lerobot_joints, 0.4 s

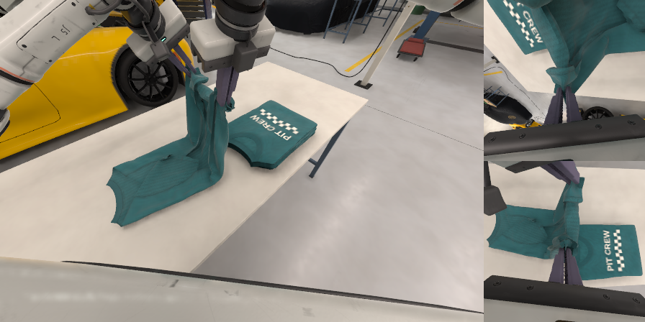R joints 113 8 -89 83 97 -78 38, 503 88 290, 31 25 -92, 64 -77 1, 3. L joints 89 42 -66 91 -116 82 85, 654 220 289, 63 -9 -77, -47 75 -47, 8. Torso joints 342. Base. Head 6 52. Camera 145 8 504, 62 6 -78, 10 -100 0
{"right_j1.pos": 112.6, "right_j2.pos": 7.6, "right_j3.pos": -89.0, "right_j4.pos": 82.9, "right_j5.pos": 97.3, "right_j6.pos": -77.9, "right_j7.pos": 37.8, "right_grip.pos": 3, "left_j1.pos": 88.6, "left_j2.pos": 41.9, "left_j3.pos": -65.5, "left_j4.pos": 90.8, "left_j5.pos": -115.8, "left_j6.pos": 82.0, "left_j7.pos": 84.6, "left_grip.pos": 6, "t1.pos": 341.7, "forward.pos": 0.0, "left.pos": 0.0, "turn_left.pos": 0.0, "pan.pos": 5.7, "tilt.pos": 51.6}

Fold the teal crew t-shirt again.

{"right_j1.pos": 112.8, "right_j2.pos": 1.1, "right_j3.pos": -87.6, "right_j4.pos": 81.2, "right_j5.pos": 97.6, "right_j6.pos": -78.3, "right_j7.pos": 43.4, "right_grip.pos": 2, "left_j1.pos": 87.0, "left_j2.pos": 50.7, "left_j3.pos": -63.8, "left_j4.pos": 98.1, "left_j5.pos": -113.4, "left_j6.pos": 82.7, "left_j7.pos": 82.1, "left_grip.pos": 5, "t1.pos": 341.7, "forward.pos": 0.0, "left.pos": 0.0, "turn_left.pos": 0.0, "pan.pos": 5.7, "tilt.pos": 51.6}
